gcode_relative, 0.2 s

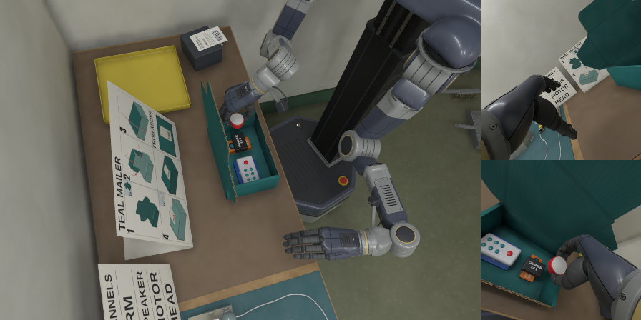R 429 -49 127, 0 -1 -100, 95 -31 0, 37, tips 15 20 124, 24 72 126, 6 73 125, -10 42 56, -22 42 51. L 486 356 140, 55 -34 -76, -66 39 -64, 96, tips 15 12 123, 21 -106 124, 4 -106 125, -13 -107 122, -28 -104 102. Base. Camera 781 410 1058, -28 -33 -90, -84 54 6

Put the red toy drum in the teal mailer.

T1 G91 G1 X4.1 Y23.5 Z0.5 A0.2 B0.1 C0.9 S22.8
T2 G91 G1 X0.2 Y0.6 Z-0.3
